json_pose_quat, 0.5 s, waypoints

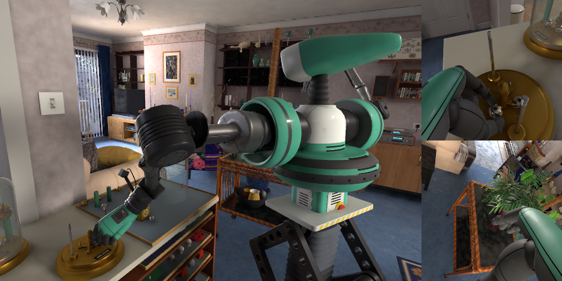R 380 -426 1332, 0 -1 -100, 100 -1 0, 96, tips 15 -12 123, 21 106 124, 4 106 125, -13 107 122, -28 104 102. L 256 616 867, 44 27 -86, 54 -84 1, 11, tips 15 -29 124, 15 -65 126, 7 -45 63, -10 -43 56, -22 -42 51. Base. Camera -447 641 1332, 85 -48 -22, -48 -87 4
{"right": {"position": [0.380, -0.426, 1.332], "rotation": [0.004, 0.711, 0.703, -0.004], "gripper": 0.096, "thumb": [0.015, -0.012, 0.123], "index": [0.021, 0.106, 0.124], "middle": [0.004, 0.106, 0.125], "ring": [-0.013, 0.107, 0.122], "little": [-0.028, 0.104, 0.102]}, "left": {"position": [0.256, 0.616, 0.867], "rotation": [0.070, -0.925, -0.273, -0.256], "gripper": 0.011, "thumb": [0.015, -0.029, 0.124], "index": [0.015, -0.065, 0.126], "middle": [0.007, -0.045, 0.063], "ring": [-0.010, -0.043, 0.056], "little": [-0.022, -0.042, 0.051]}, "base": [0.000, 0.000, 0.000]}

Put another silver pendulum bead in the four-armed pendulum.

{"left": {"position": [0.255, 0.616, 0.873], "gripper": 0.017, "thumb": [0.015, -0.025, 0.124], "index": [0.015, -0.069, 0.126], "middle": [0.006, -0.044, 0.071], "ring": [-0.010, -0.040, 0.062], "little": [-0.021, -0.039, 0.055]}}
